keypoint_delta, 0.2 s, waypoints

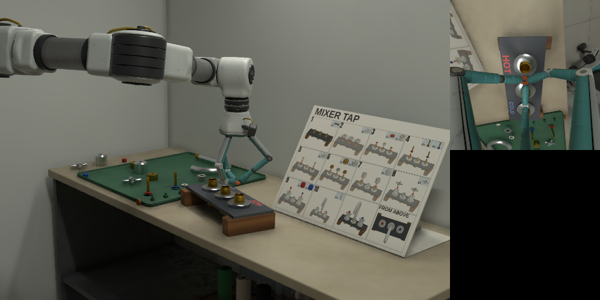R 30 490 1592, 0 100 0, -100 0 7, 12, tips 0 -13 166, 11 6 167, -10 6 167. Base. Camera 571, 0 24 97, 100 -1 0

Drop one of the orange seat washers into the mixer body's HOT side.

R501500499489500499513500498t500506497i493495496m507495496 B500500500
